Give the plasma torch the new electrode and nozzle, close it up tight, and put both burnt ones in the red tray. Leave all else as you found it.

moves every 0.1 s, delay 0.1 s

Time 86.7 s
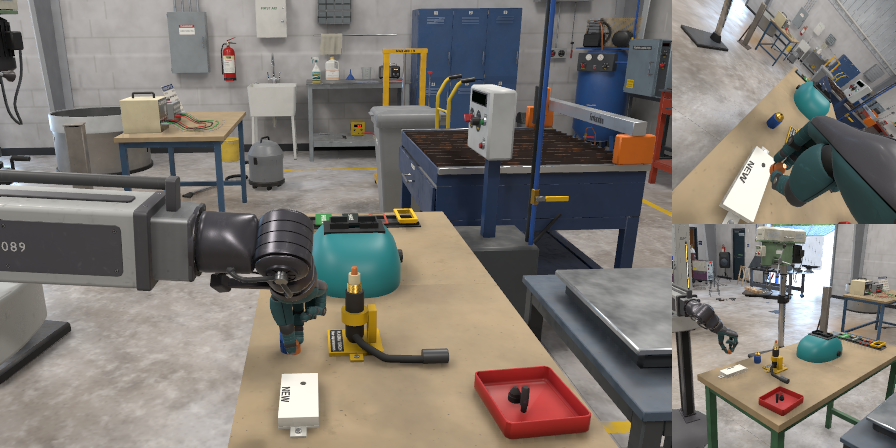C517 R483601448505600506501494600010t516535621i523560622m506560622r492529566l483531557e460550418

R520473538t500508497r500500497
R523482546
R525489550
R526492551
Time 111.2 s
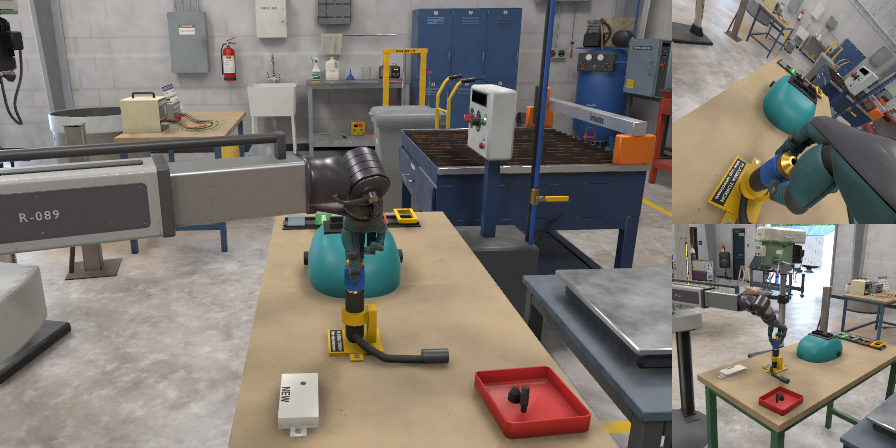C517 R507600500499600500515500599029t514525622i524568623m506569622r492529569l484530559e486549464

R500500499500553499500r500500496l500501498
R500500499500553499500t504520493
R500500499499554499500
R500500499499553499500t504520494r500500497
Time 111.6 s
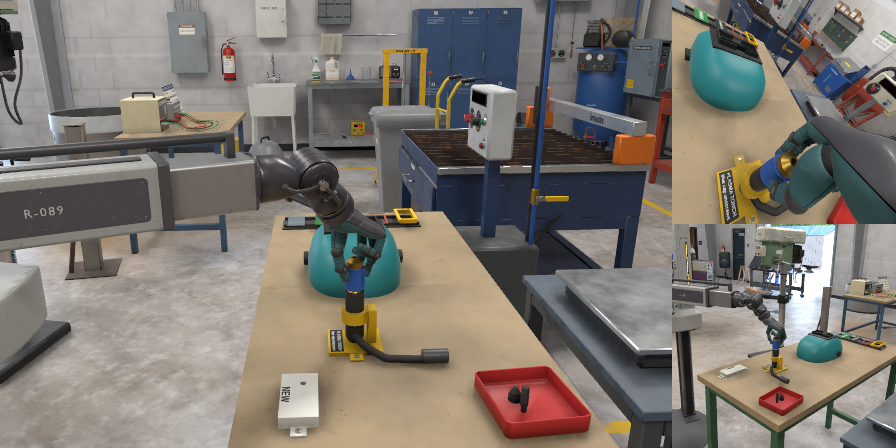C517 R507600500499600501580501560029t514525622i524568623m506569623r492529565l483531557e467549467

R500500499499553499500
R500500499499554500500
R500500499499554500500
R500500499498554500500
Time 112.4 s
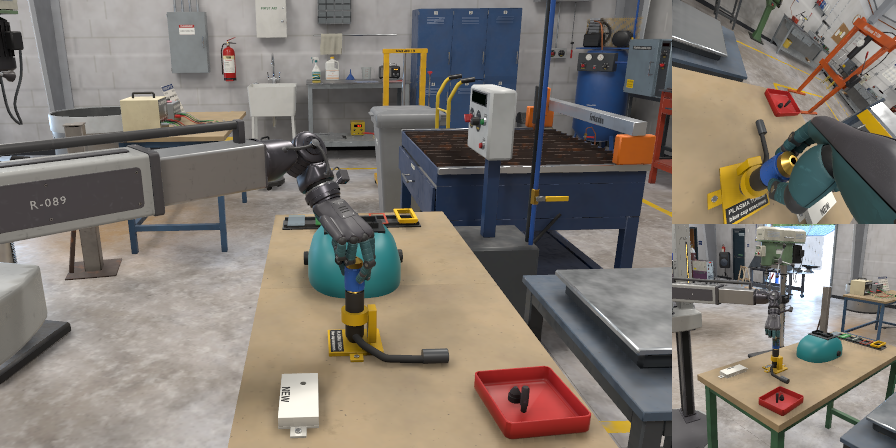C517 R507600500501600501563501423029t515526622i524569623m506569623r492529564l483531556e465549501

R500499499499553502500
R500499499499550502500
R500499499499533502500
hold
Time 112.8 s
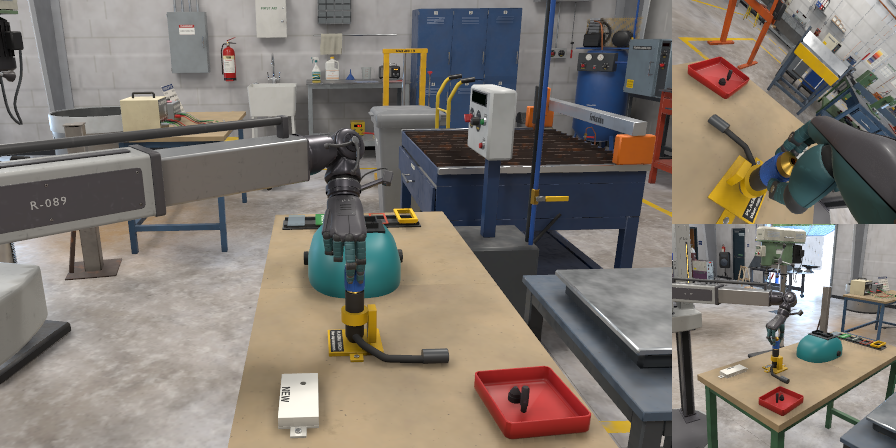C517 R507600500501600501496501400029t515525622i524569623m506569622r492529564l483531556e482549512

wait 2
Rt501510498i499493499m500496499r500500499
Rt499500500i500499500m500501500r500500501
R500499499500499500500t500499500i500501500r499500500
R500500499500498500500m500501500r500500499
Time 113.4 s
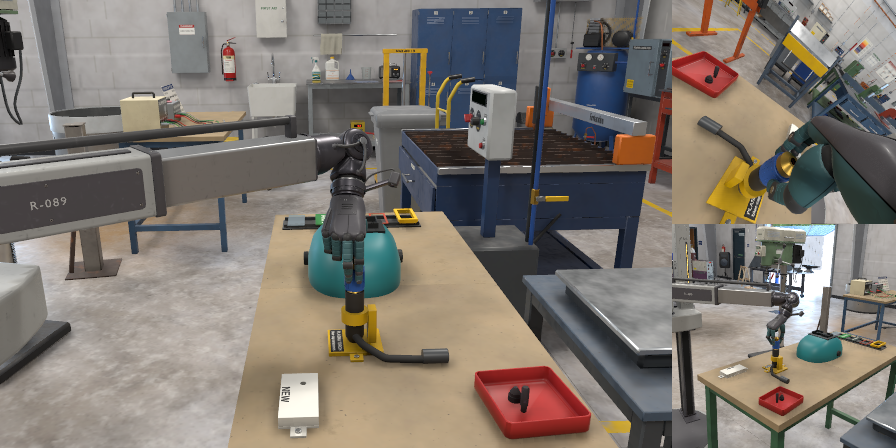C517 R507600500500600500492500400031t515524622i524570623m506570623r492529565l483531556e486549513

R500500499500492500500i500501500m500501500r500500499
R500500499500484500500t500499500i500501500m500501500
R500499499500469500500t500496500i500504500m500504500
R501500499500455500500t499495500m500503500
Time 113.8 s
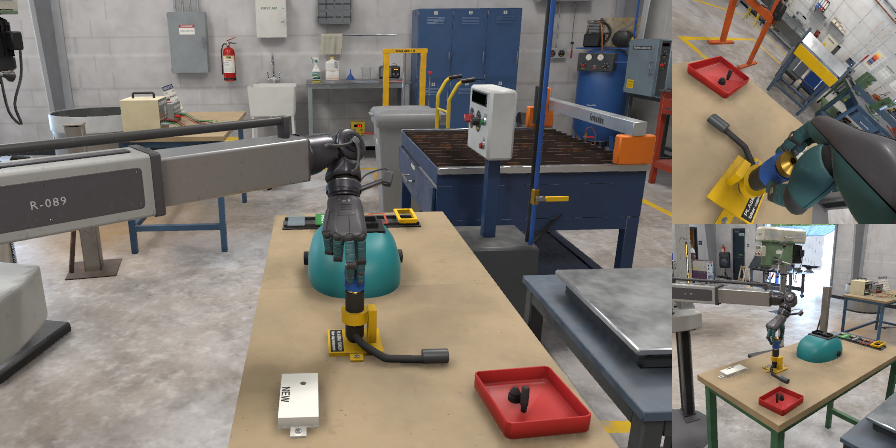C517 R507600500500600500508500400034t516523622i524572623m506572623r492529565l483531557e483549512

R501500498500448500500t500498500i500503500r500500502l500500502
R501500498500446499500i499501500r499501506l499500505
R500499499501446499500t500501500l499500510
R500499499501446499500r499503506l500500505
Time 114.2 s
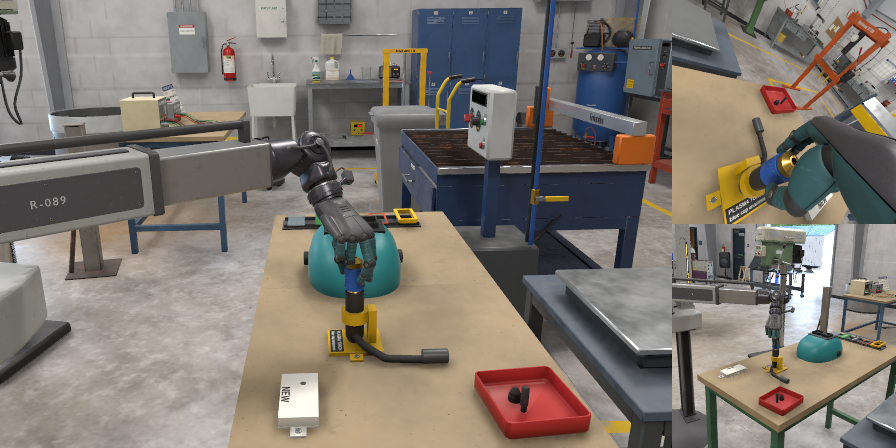C517 R507600500499600500573500432040t516520622i524575623m506574623r492529569l482531560e467549503

R501500498501446500500r500502505l501500506
R501500498501446500500r500501503l501500505
R501500498501446499500r500501503
R501499498501447499500r500500502
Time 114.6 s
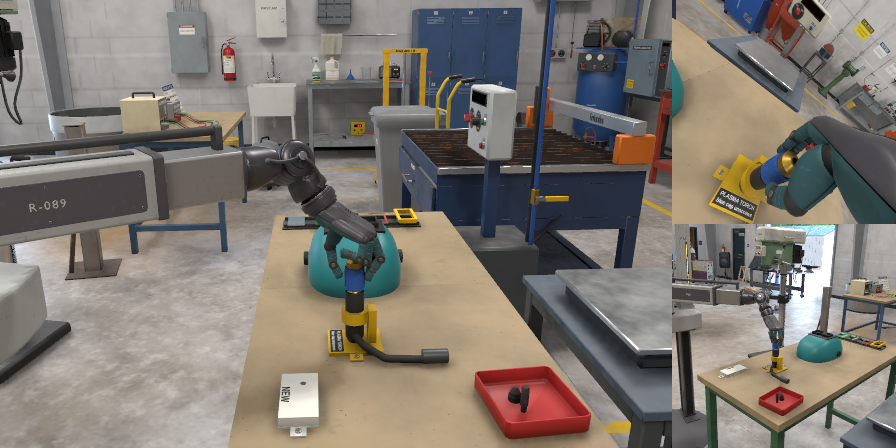C517 R507600500499600499599501512040t516520622i523575623m506574623r492531576l483531568e459549480

R501499498501447500500r500500502l500501502
R502499498502446500500
R502499498502446500500
R502499499502446500500l500501501
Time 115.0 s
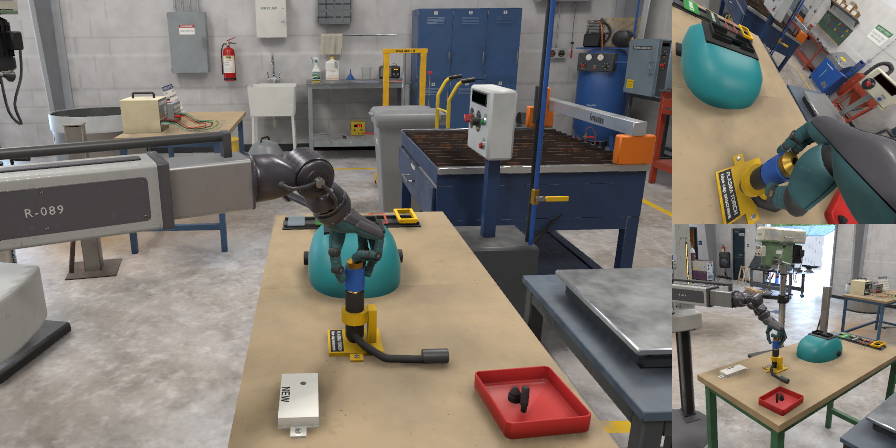C517 R507600500500600499570501571040t516520622i523575623m506574623r492532578l482531569e466549469

R501499499501447501500l500501501
R502500499501446501500
R502499499501446501500
R502499499501446501500
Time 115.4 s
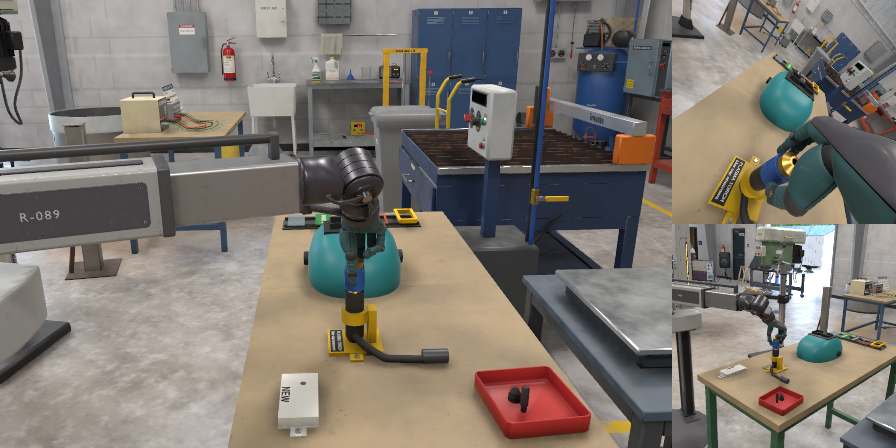C517 R507600500501600499501501600040t516520622i523575623m506574623r492532578l482532570e484549464

R501499498501446501500
R501499499500446502500
R501499499499446502500
R502499499500450501500
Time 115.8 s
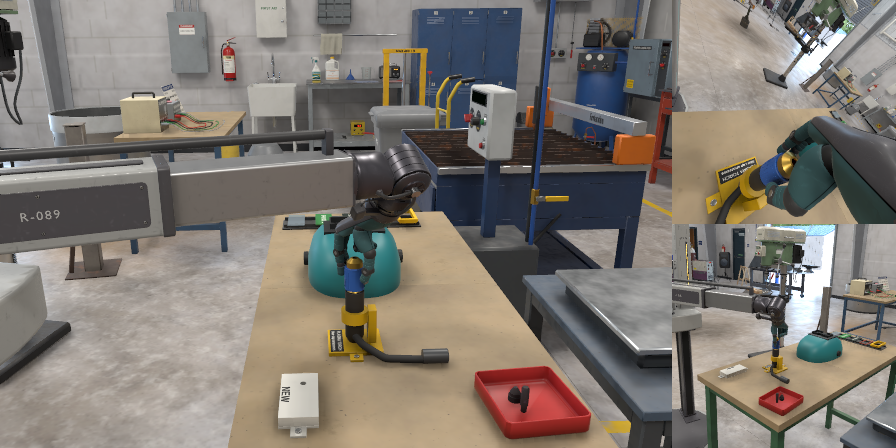C517 R507600500501600500425501566040t516520622i523575623m506574623r492532578l482532570e507549475

R501499499500468501500
R501499499500487501500
hold
hold
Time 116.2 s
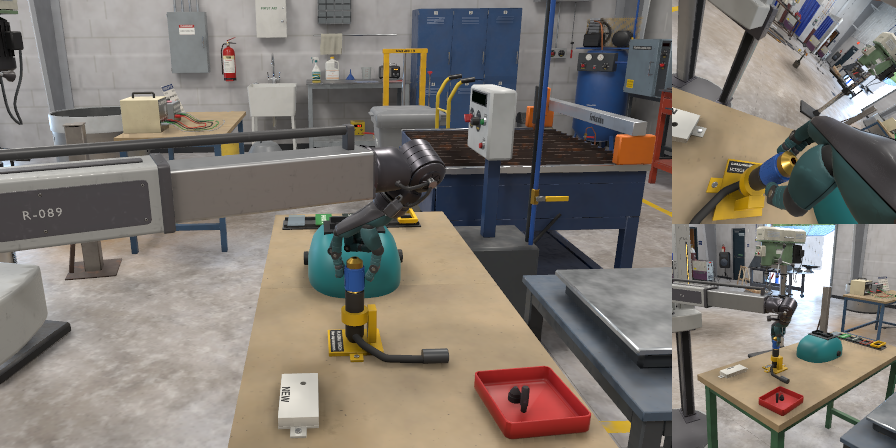C517 R508600500500600501409500542040t516520622i523575623m506574623r492532578l482532570e511549482

Rt499502500i500494500m500498500
R500500499499501500500t499505500i500491500m500495500
Rt500505500i500490500
R500499499500501500500t500505500i500496499m500495500
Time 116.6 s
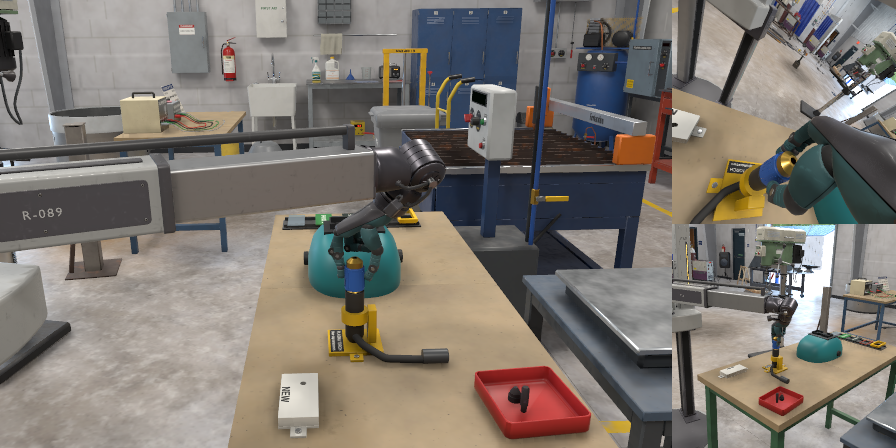C517 R507600500500600500409500542033t515523622i524570624m506571623r492532578l482532570e511549482

Rt500500499m500495500
R501500498500502500500t500502499i500494499m500499500
R501500498500508500500t501510497i499490498m500497498r500499498l500500499
R501500498500516500500t502518495i498486497m500493497r500499496l501499497
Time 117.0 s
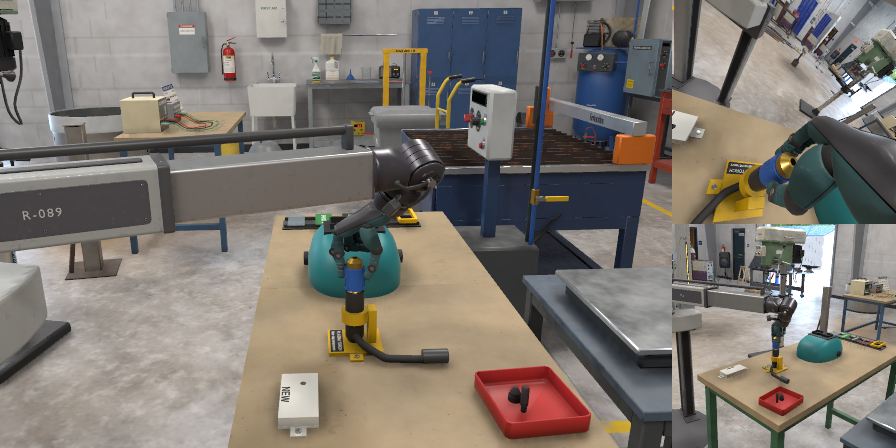C517 R507600500500600500411500545031t515523622i524568624m506569623r492532578l482532570e511549482

R501500498500531500500t503522494i498485497m500490497l502499496
R501500498501545500500i498485497m499490497r500499496l502500496
R501500498501552500500r500499496l502500496
R500500498500553500500t504520494r500499496l501499496
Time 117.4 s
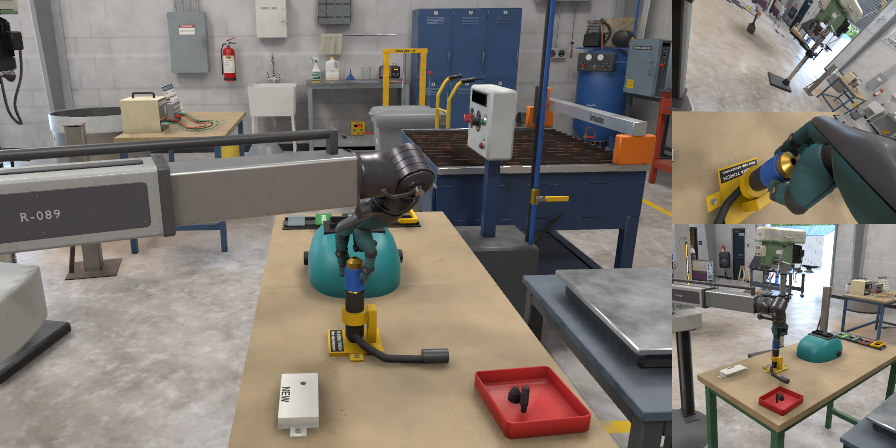C517 R507600500500600500442500582028t514525622i525568624m506569623r492530574l483531565e505549473

R500500498500554500500i497485497r500499496l501499496
R500500498501554499500r500499496l500499496
R500500498501554499500t505520494r500499496
R500500498500554499500r500499496l500500498
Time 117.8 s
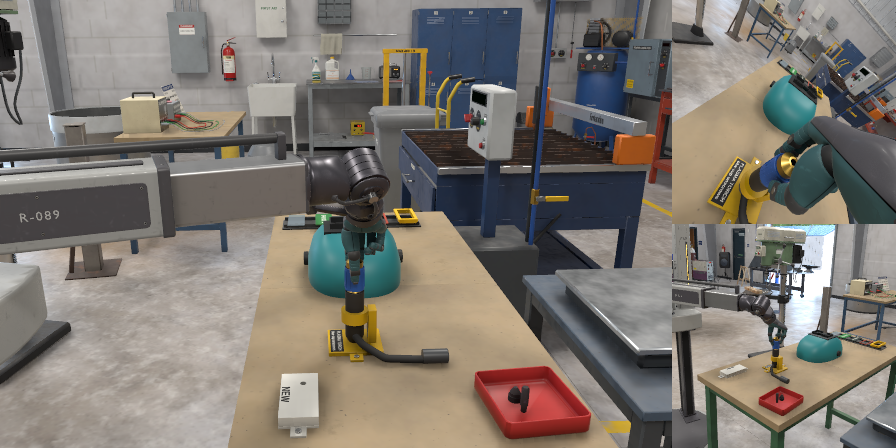C517 R507600500499600500515500599028t513525622i525567623m506568623r492529569l484530560e487549464

R500500498500554499500r500499496
R500500498500554499500
R499501498500554499500r500500497l500501499
R499500498500553499500
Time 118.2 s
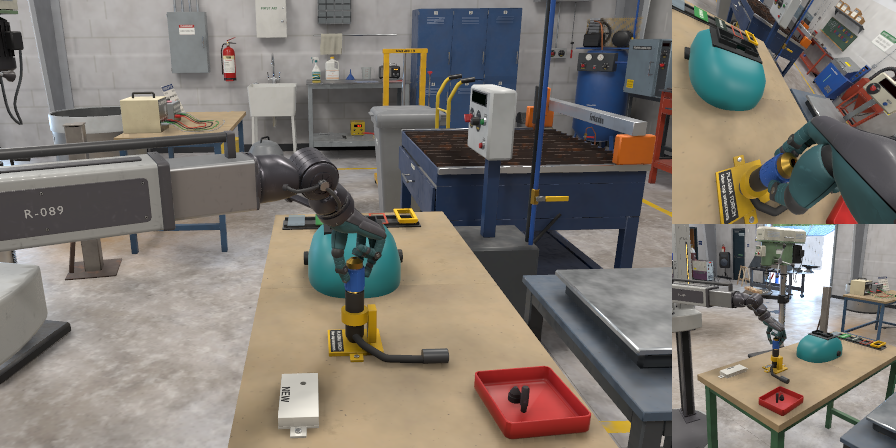C517 R507600500499600500585501552028t514525622i525567623m506568623r492528566l483530557e464549471

R499500498499553499500
R499500499499554500500
R499500499499555500500t505521494i497485497r500501498
R499500499499555499500
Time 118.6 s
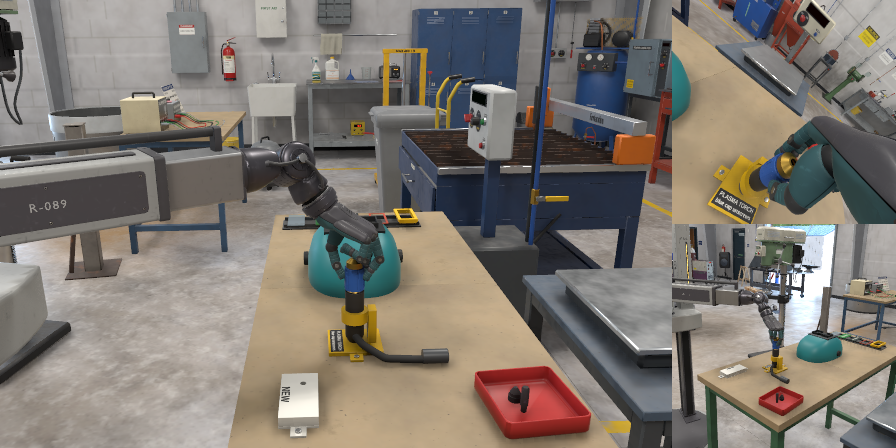C517 R507600500499600501599501489028t514525622i525567623m506568623r492528565l483531557e459549482

R499500499499554499500
R499500499499554500500
R499500499499554501500
R499500500499554501500
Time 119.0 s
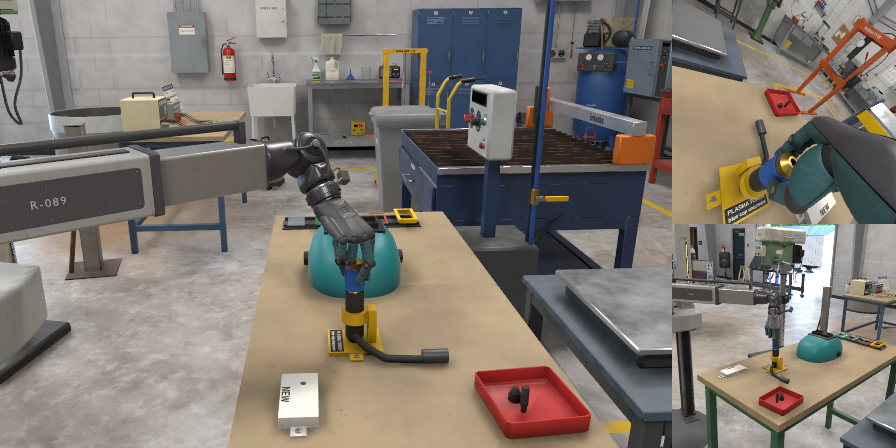C517 R507600500500600501563501423028t515524622i524567623m506568623r492529564l483531556e465549501

R499500500499554501500
R499500500499550501500
R499499500499533501500
hold
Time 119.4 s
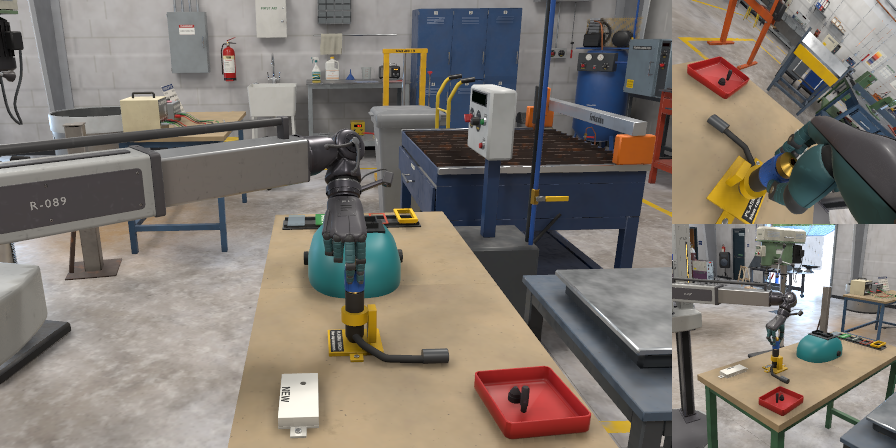C517 R507600500500600500497500400028t515524622i524567623m506567623r492529564l483531556e482549512

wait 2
Rt502511498i499492499m500496499
Rt499500500i500499500m500501500r500500501
Rt500499500i500501500r500500501
R500500500500498500500r500500499
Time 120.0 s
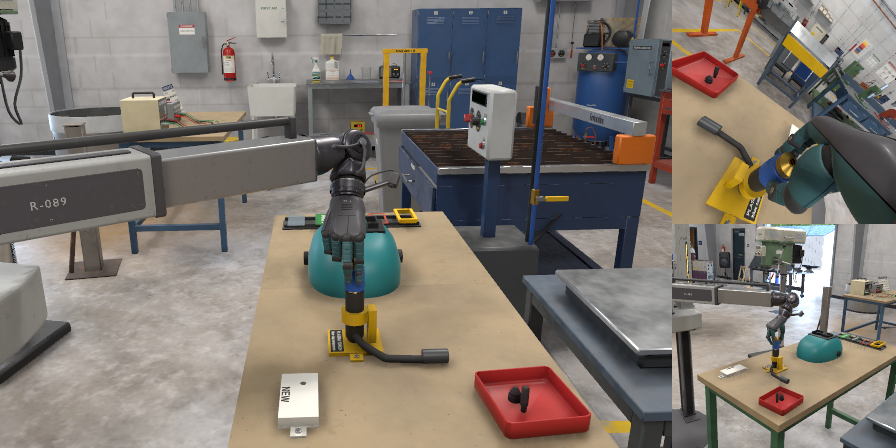C517 R507600500500600500492500400032t515523623i525569624m506569623r493529565l483531557e486549513

R500500500500492500500t500499500i499500500m500501500r500500499
R500500500500484500500i499500500
R500500499500469500500t500496500i499504500m500505500r500500501
R501500499500455500500t500495500i500511499m500508500r499500503l499501504
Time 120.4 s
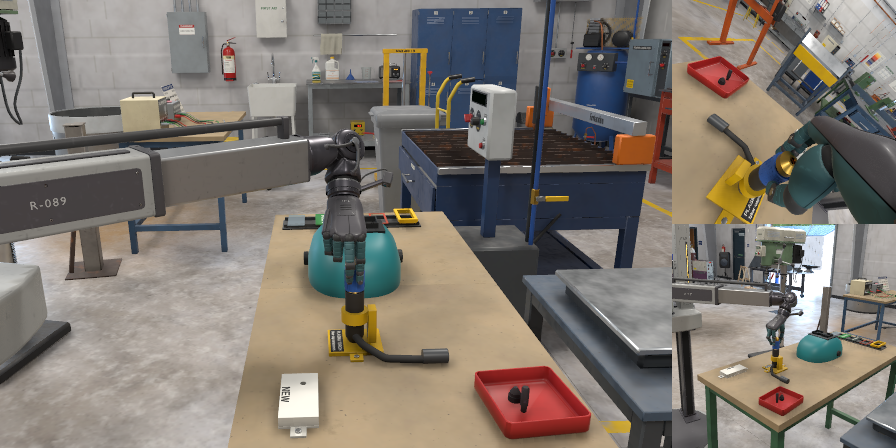C517 R507600500500600500516500401036t515521622i524572624m506571623r493529565l483531557e479549511

R501500499500448500500t500497499i500510498r499501509l499500506
R501499498500446500500t500500499i500502499m501502500l500500510
R500499498501446500500t500501500i500497500m501499500r499502508l500501507
R500500498501446499500i500496500l500501506
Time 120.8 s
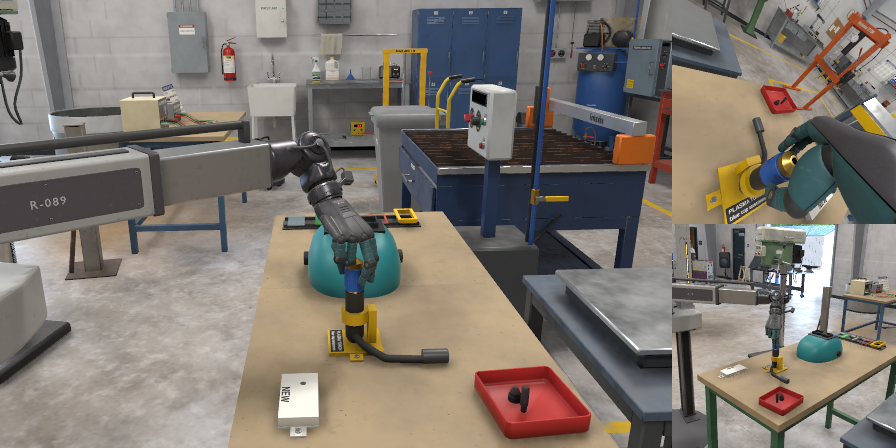C517 R507600500499600500574501432044t515519622i524579623m506577623r492530573l482531565e467549503

R501500498501447499500r500501503
R501500498501447500500i500499500l500501503
R501500498501446500500
R501500498501446499500
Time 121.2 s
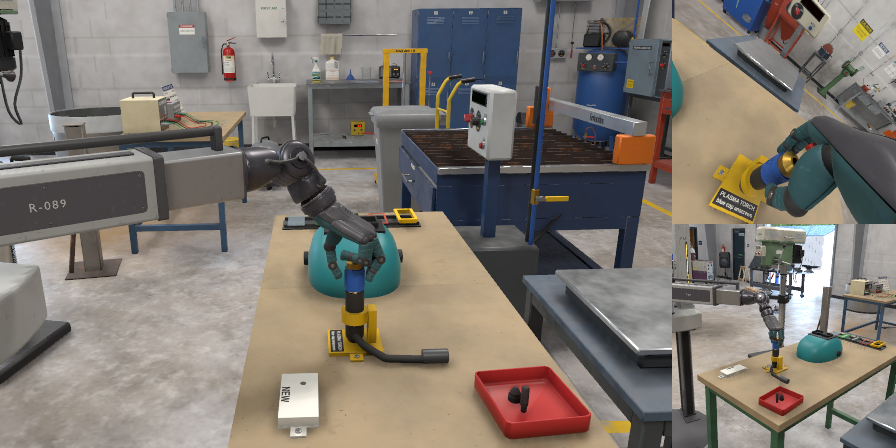C517 R507601500499600499600501502042t515519622i524576623m507576623r491531578l482532569e459549485

R501499498502447500500l500500501
R501499498502447500500
R502499498501446500500
R502499498502449501500
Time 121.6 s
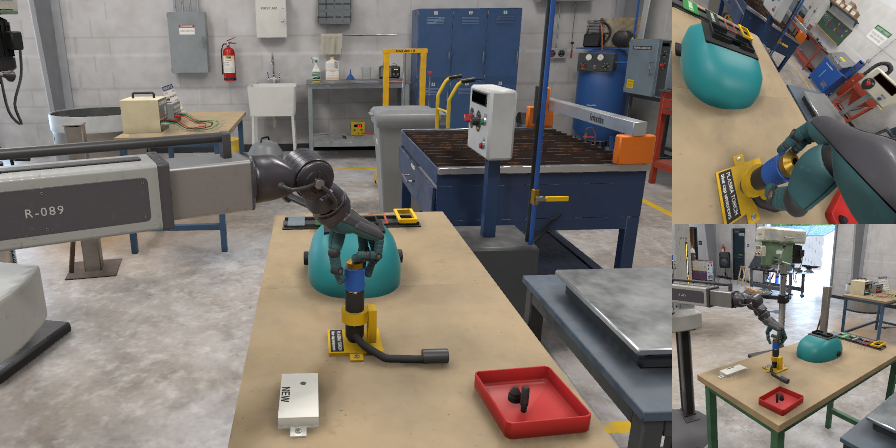C517 R507601500500600499571501571042t515519622i524576623m507576623r492531578l482532570e466549469

R503499498505465507500
R503500498508481514500
R504501498507490517500
R504501497507493518500
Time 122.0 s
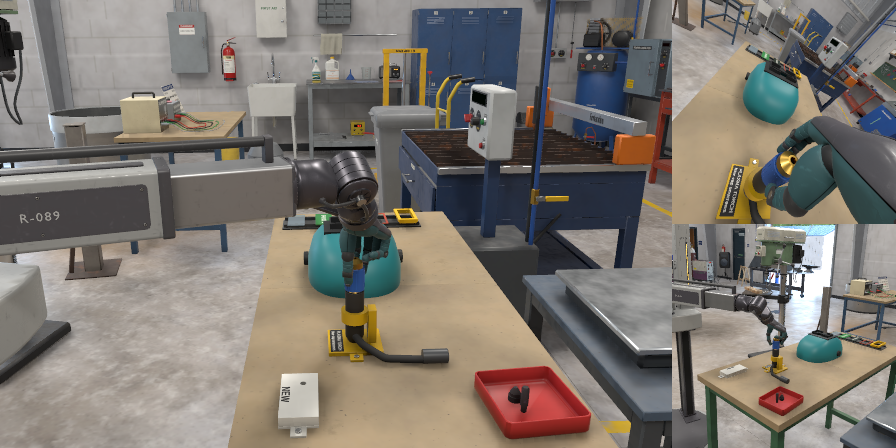C517 R507601500488599504534500594042t515519622i524576623m507576623r492531578l482532570e482550462

R504501498506493518500
R504501498505493518500
R504502498505493519500
R504502499504493519500
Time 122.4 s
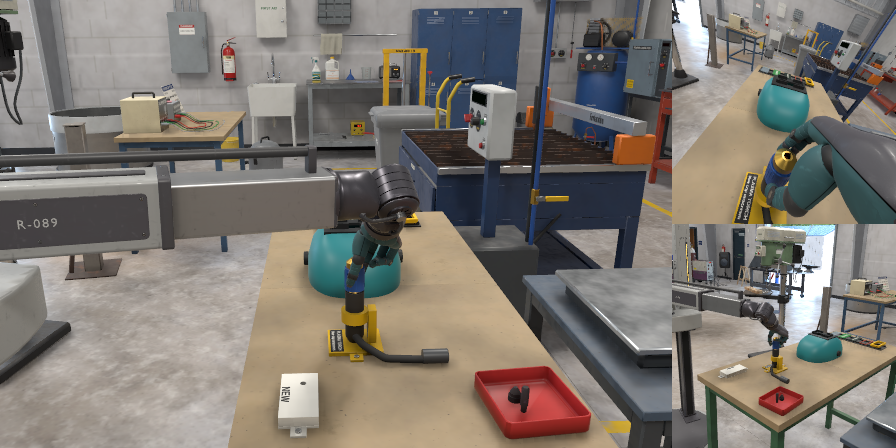C517 R508601500463593509524500597042t515519622i524576623m507576623r492531578l482532570e497554460

R504502499504493518500
R504502499503493518500
R504503499503493518500
R503503499502493516500
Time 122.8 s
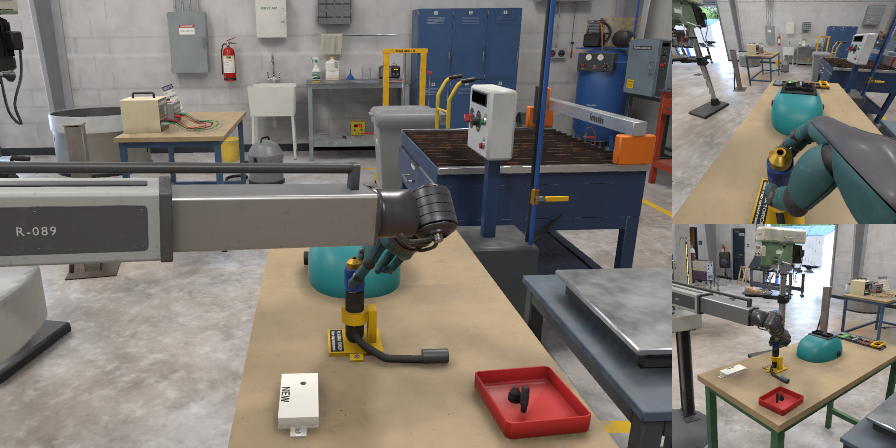C517 R508602500439579508514500599042t515519622i524576623m507576623r492531578l482532570e512561461

R502501499501496510500
hold
R500499499500500501500
hold
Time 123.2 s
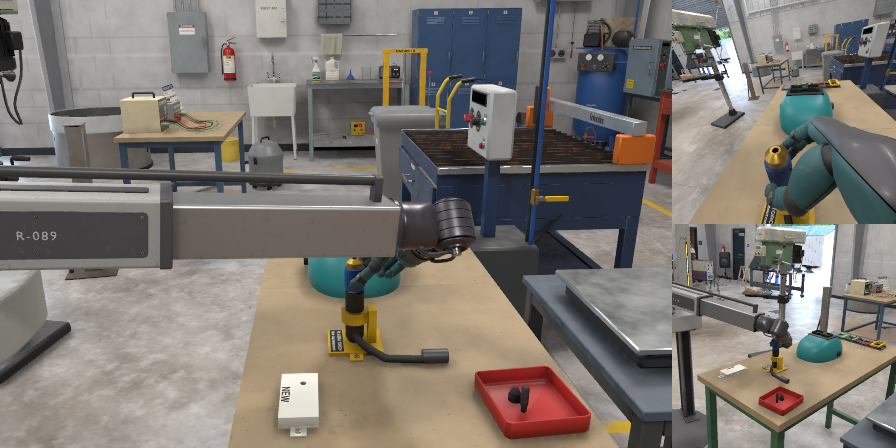C517 R508602500430571506509500600042t515519622i524576623m507576623r492531578l482532570e520566462

R500500499t500502500i500499500m500498500
Rt500505500i500495500m500495500
Rt500505500m500495500
Rt500505500i500496500m500495500
Rt500505500i500495500m500499500
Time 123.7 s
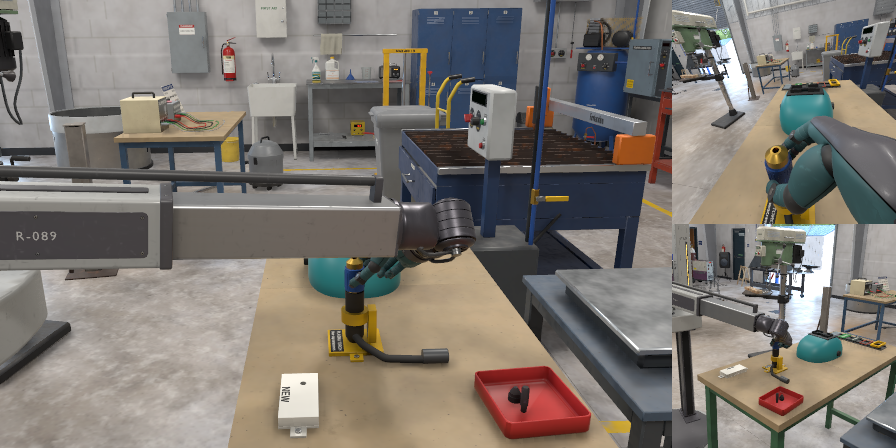C517 R508602500430571506509500600034t515523622i524572623m507572623r492531578l482532570e520566462

Rt500501499i500499500m500498499
Rt501518494i499491498m499489496r500500498l501500499
Rt504535484i498482495m499480492r500499496l501499496
Rt506544476i497475493m499474489r500499496l502499496
R501499498500504500500m499475489r500499496l502499496
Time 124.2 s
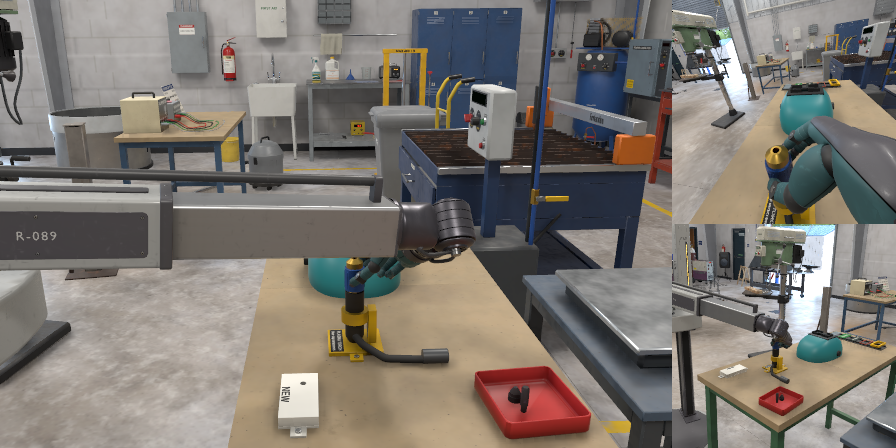C517 R508602500430571506509500600029t516526621i524569623m507570623r492530575l482532567e520566462

R501499498500508500500t506543476i496476493m498475489r500499496l502500496
R500499497501514500500r500499496l501499496
R500499497501518500500r500499496l501499496
R500500496500520500500t506544475r500499496l500499496
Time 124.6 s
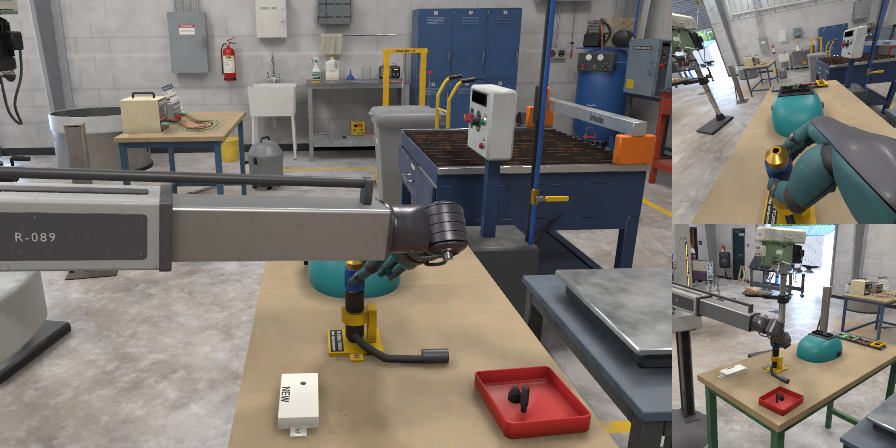C517 R508602500431571516523500597028t516526622i523569623m506570622r492529571l484531562e516566459

R500500496500520500500r500499496
R499500497500520500500r500499496
R499500497500520500500r500500496l500501499
R499500497500520500500
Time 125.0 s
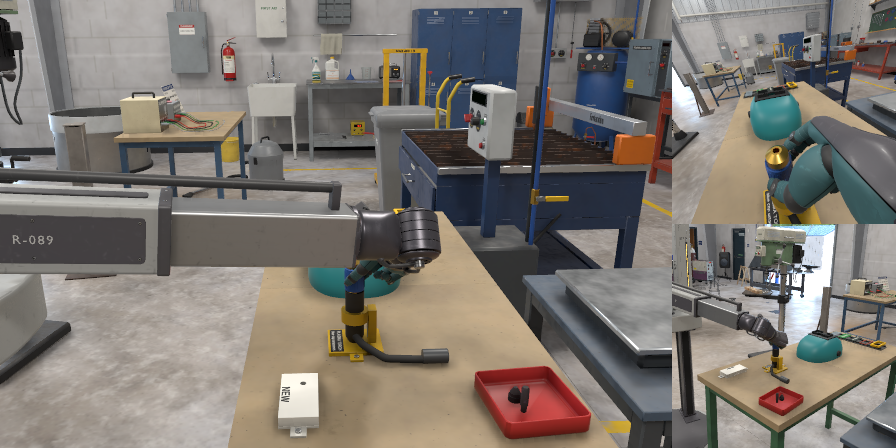C517 R508602499439571535550500587028t516526622i523569623m506570622r492528567l483530558e505566452

R499500497500520500500
R499500497500520500500r500500497l501500500
R499500497501520500500
R498500497501520500500
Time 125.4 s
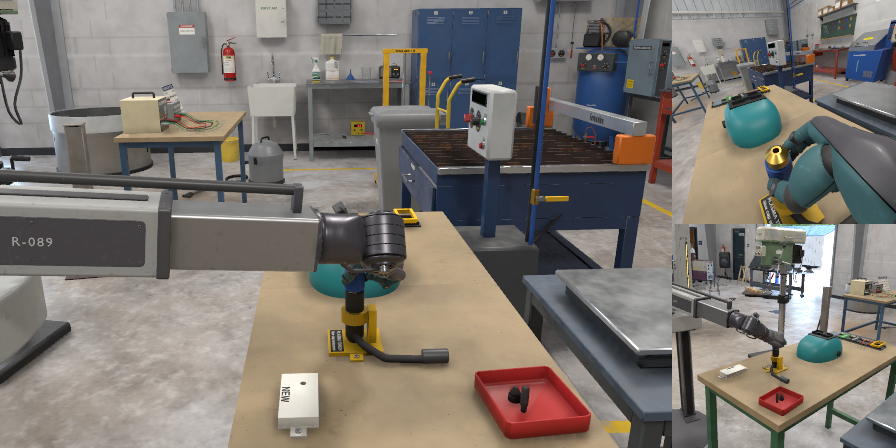C517 R508602499451571551572500569028t516526622i523569623m506570622r492528565l483531557e492565447

R498500497500520500500
R498500498500520500500
R498500498500520500500
R498500498500520500500
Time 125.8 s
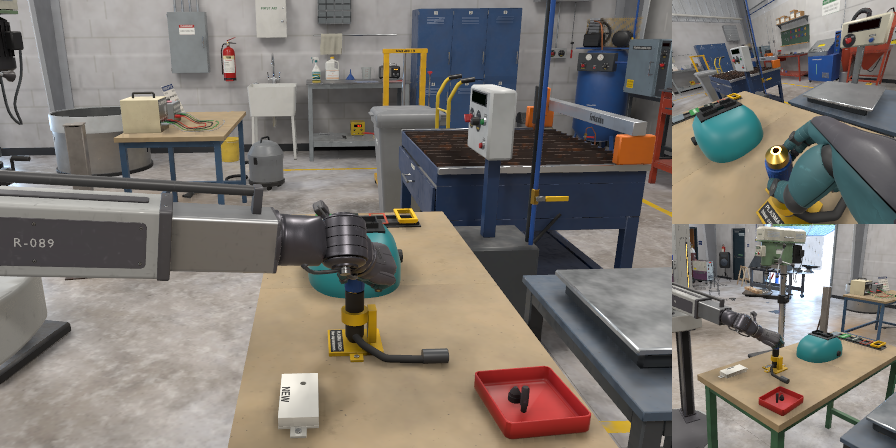C517 R508602499468571563589500545028t516526622i523569623m506570622r492528565l483531557e478565446

R498500498500520500500
R498500498500520500500
R498500499500520500500
R498500499500520500500
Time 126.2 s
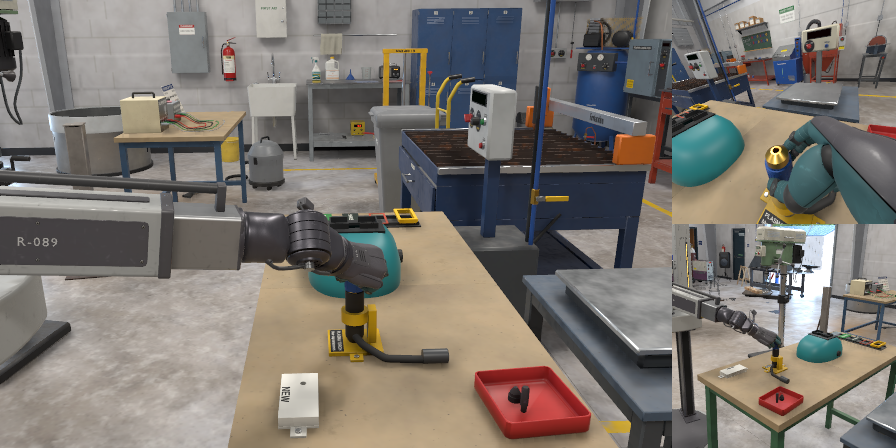C517 R507602499488571569598500518028t516526622i523569623m506570622r492528565l483531557e465565449

R498501499500520500500
R498501499500520500500t505544475m499476490
R498501499500520501500
R498501499500520501500
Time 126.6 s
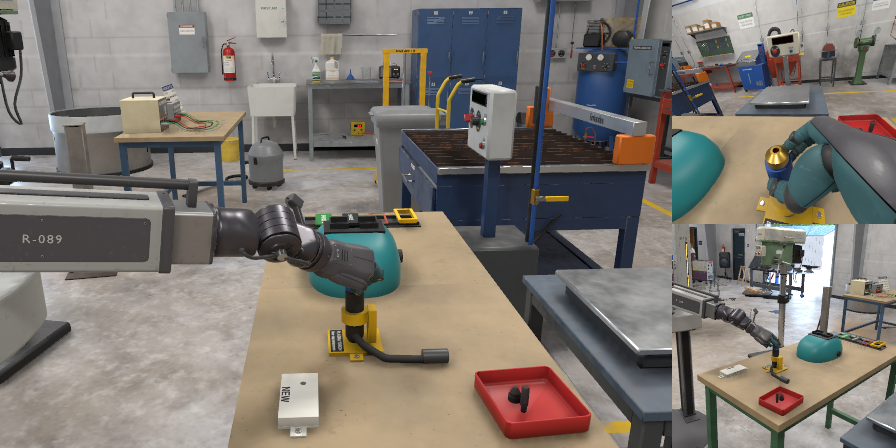C517 R507602499508571570599499489028t516527622i523569623m505569622r492528565l483531557e454565454

R498501499500520500500
R498501499500520500500
R498501500501521501500
R498501500501521501500
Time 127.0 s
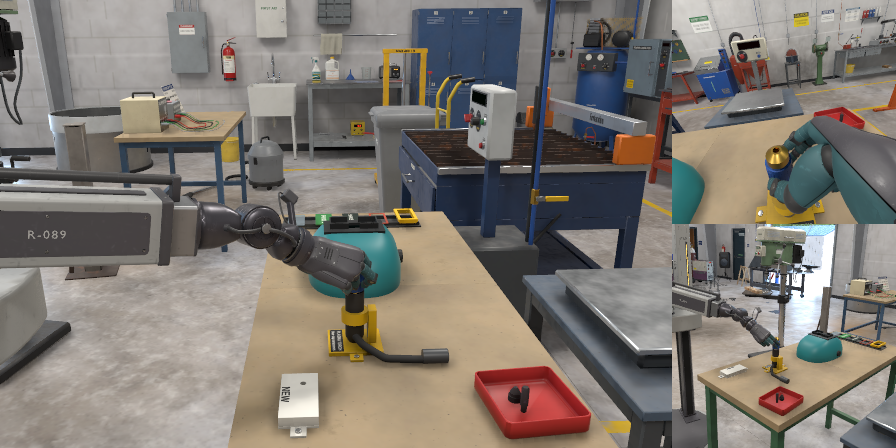C517 R507602499527571565593499462028t515527622i523569623m504569623r492528565l483531557e446565462

R498501500500521500500t504543475
R498501500500521500500
R498501500500521501500
R498500499500521501500
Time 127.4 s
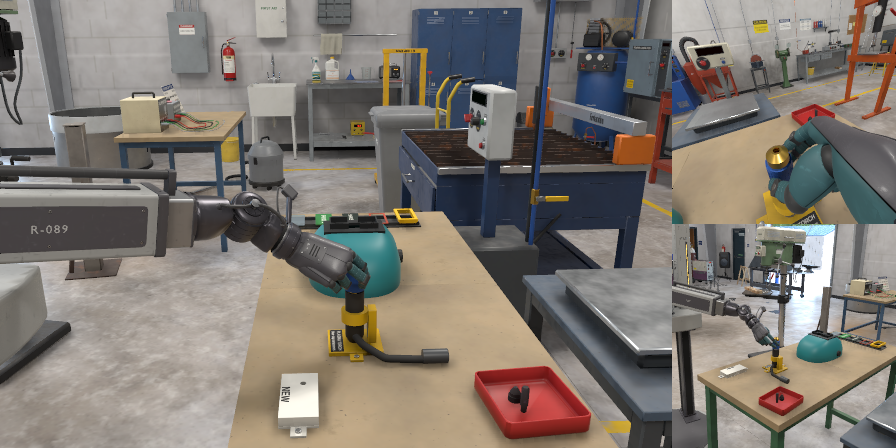C517 R506602500545570555578499437028t514527622i523570623m504570623r492528565l483531557e441565472

R498500499500521500500
R498501500500521500500
R498501500500521500500
R498500500500521501500
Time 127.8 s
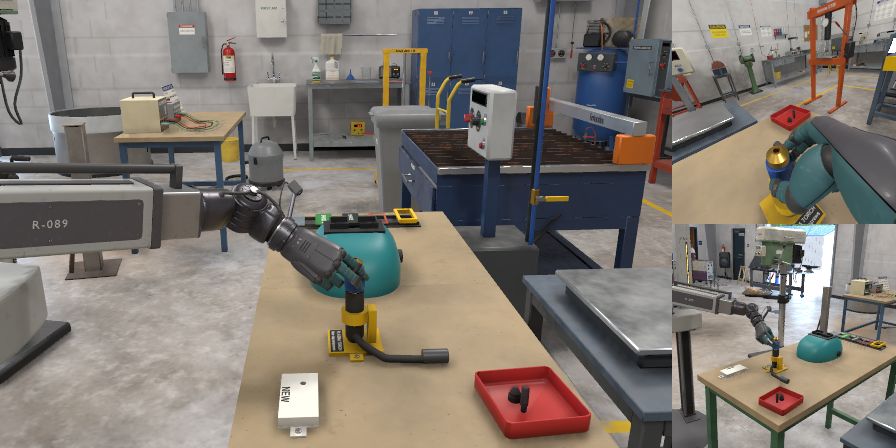C517 R506602500561570538554499416028t513528621i523570623m504570623r492528565l483531557e440565487

R498500500500521501500t506542477i498474492m501474489
R498501500500521501500
R498501500500521500500
R499500500500522500500
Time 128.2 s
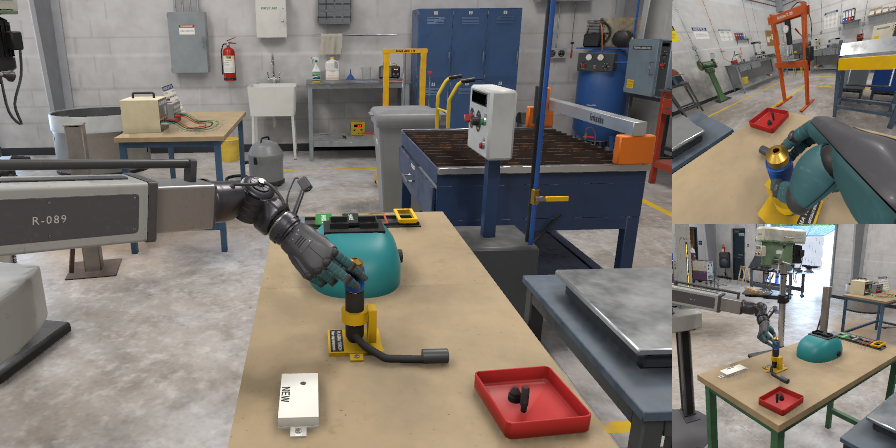C517 R506602500568570523531500405028t512528621i526570623m505571624r492528565l483531557e443565496

R499500500499521501500t509541477m500474487
R499500499499514501500
R499500499
hold
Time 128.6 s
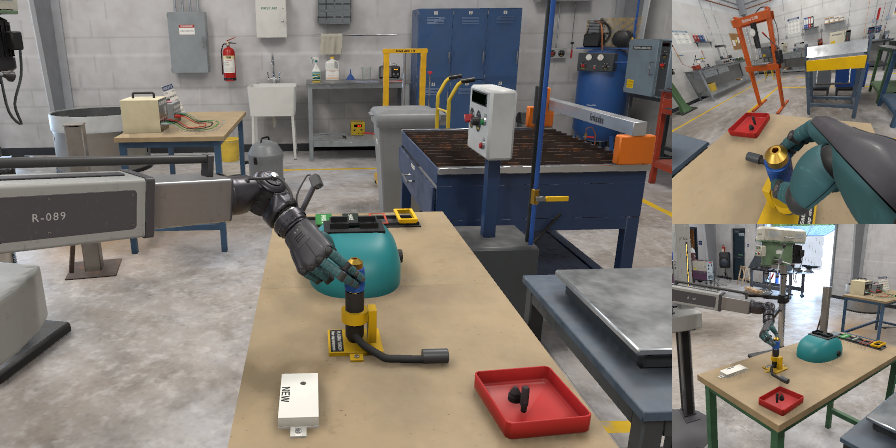C517 R506602500571570508510501400028t512528621i527569623m512571623r492528565l483531557e448565506

Rt510542477i493474491m493474488
hold
R499500499498505500500
R499501499499509500500t513541477
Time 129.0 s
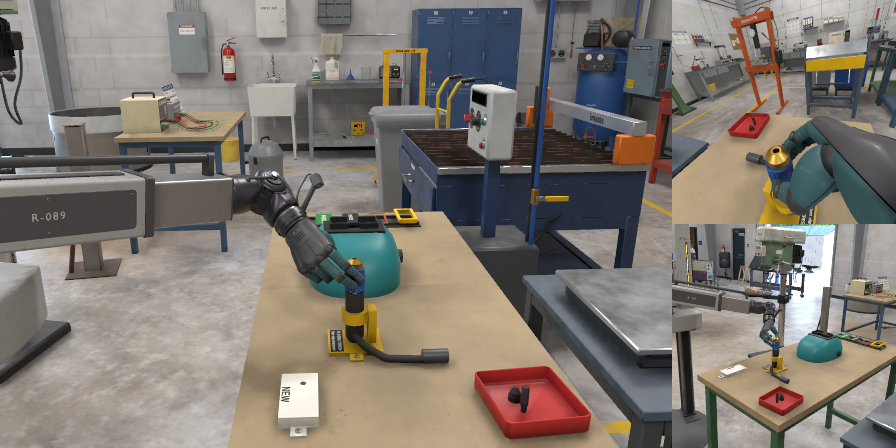C517 R506602500571570507510501400028t510528621i523570623m506571623r492528565l483531557e448565506

R499501499499511500500
R499501499500510500500
R499501499500508500500
hold
